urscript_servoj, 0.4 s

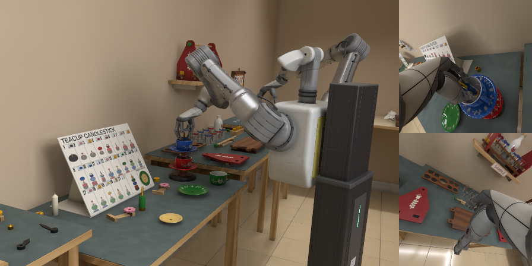R joints 7 145 -31 108 -22 29 156, 502 -487 331, 0 0 -100, 100 0 0, 104, tips 9 -10 133, 25 112 135, 7 113 135, -11 113 131. L joints 123 20 -113 91 103 -84 144, 652 -18 197, 0 1 -100, -49 -87 0, 17, tips 16 -34 134, 26 -68 135, 6 -66 135, -11 -43 70. Torso joints 558. Base. Camera -584 1363 570, 63 -76 -19, -76 -64 5
servoj([0.1246, 2.5252, -0.5465, 1.8763, -0.3772, 0.5068, 2.7185]) # right
rq_move(0) # right
set_thumb([0.009, -0.010, 0.133]) # right
set_index([0.025, 0.112, 0.135]) # right
set_middle([0.007, 0.113, 0.135]) # right
set_ring([-0.011, 0.113, 0.131]) # right
servoj([2.1390, 0.3448, -1.9697, 1.5896, 1.8022, -1.4610, 2.5155]) # left
rq_move(214) # left
set_thumb([0.016, -0.034, 0.134]) # left
set_index([0.026, -0.068, 0.135]) # left
set_middle([0.006, -0.066, 0.135]) # left
set_ring([-0.011, -0.043, 0.070]) # left
set_torso([0.558])
set_base([0.000, 0.000, 0.0000])

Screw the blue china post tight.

servoj([0.1170, 2.5212, -0.5432, 1.8734, -0.3780, 0.5037, 2.7173]) # right
servoj([2.1110, 0.5814, -2.0142, 1.9176, 1.2864, -1.0455, 2.0672]) # left
rq_move(253) # left
set_thumb([0.020, -0.067, 0.120]) # left
set_index([0.023, -0.052, 0.129]) # left
set_middle([0.006, -0.053, 0.129]) # left
set_ring([-0.011, -0.043, 0.066]) # left
set_torso([0.559])
set_base([0.000, 0.000, -0.0001])
